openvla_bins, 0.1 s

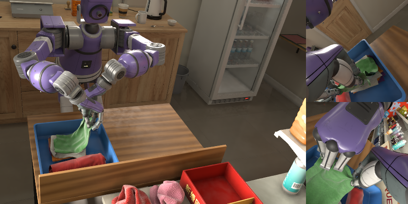R -246 91 1272, -12 89 45, 91 -8 40, 0, tips 15 36 126, 22 51 126, 4 51 127, -13 47 121. L -277 46 1338, -11 89 43, 91 -8 40, 0, tips 13 -36 125, 20 -49 125, 4 -50 126, -12 -47 122. Base. Camera 927, 16 -84 -52

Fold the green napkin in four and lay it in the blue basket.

127 131 130 129 129 127 0 128 128 128 128 128 128 128 128 128 128 128 128 127 131 130 129 129 127 0 128 128 128 128 128 128 128 128 128 128 128 128 128 128 128
